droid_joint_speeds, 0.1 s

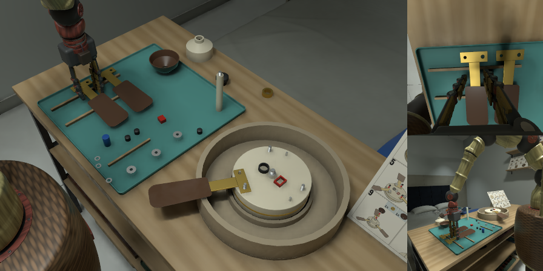R joints -48 31 34 85 0 29 133, 424 432 33, 0 1 -100, 100 7 1, 44. Torso joints 254. Base. Camera 135 -542 868, 40 54 -74, 79 -61 -1

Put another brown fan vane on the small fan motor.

[0.00, -0.04, 0.01, 0.04, -0.02, -0.03, 0.03, 0.97, 0.000, 0.000, 0.000, 0.00]
